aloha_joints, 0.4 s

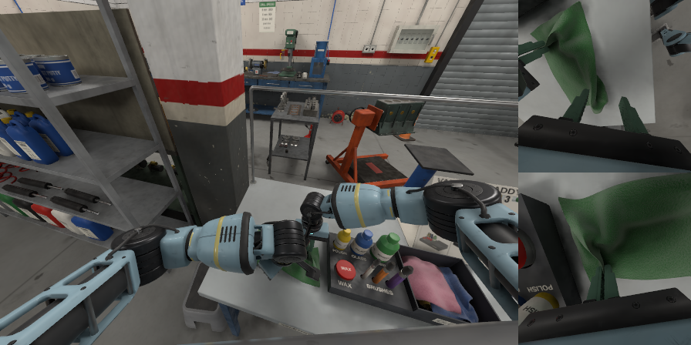R joints 86 32 -115 86 -93 67 -106, 429 -214 824, -13 -7 -99, 31 94 -11, 3. L joints 67 2 -87 100 48 -101 134, 337 -64 914, 22 6 -97, -64 76 -10, 54. Torso joints 518. Base. Camera 96 -5 1455, 79 -4 -62, -5 -100 0
[1.172, 0.028, -1.513, 1.739, 0.836, -1.770, 2.340, 0.49, 1.510, 0.555, -2.009, 1.492, -1.626, 1.161, -1.846, 0.02, 0.518, 0.000, 0.000, 0.000]

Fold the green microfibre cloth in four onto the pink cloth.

[1.126, 0.115, -1.419, 1.764, 0.811, -1.743, 2.487, 0.51, 1.511, 0.556, -2.009, 1.494, -1.626, 1.161, -1.846, 0.03, 0.518, 0.000, 0.000, 0.000]
